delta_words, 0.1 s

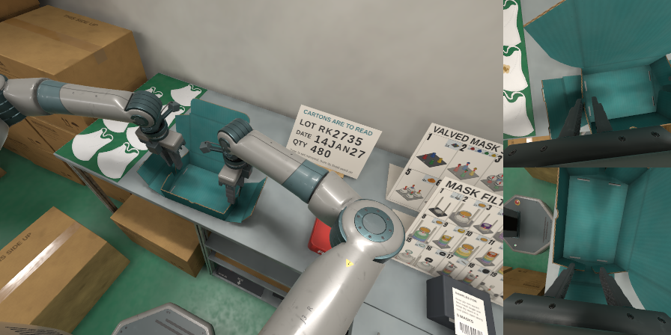R -5 672 403, 1 100 1, 37 -2 93, 60. L -216 657 496, 8 99 12, 93 -3 -37, 24. Base. Camera 750, 6 80 60, 100 -7 0

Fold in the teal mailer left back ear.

R left 1 down 12 tipnear 1 tipleft 1 open 2 L left 36 up 48 away 11 tipnear 4 tipright 2 B500500500
